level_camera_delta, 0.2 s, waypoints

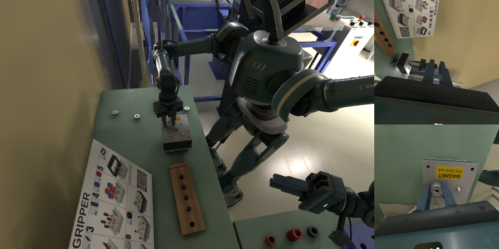R -52 605 567, 1 100 -1, 89 0 45, 29. L 238 426 216, -95 0 31, 0 -100 2, 13. Base. Camera 728, 3 73 68, 100 -4 0

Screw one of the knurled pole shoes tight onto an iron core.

R500500500500502500471 L500500500 B500500500
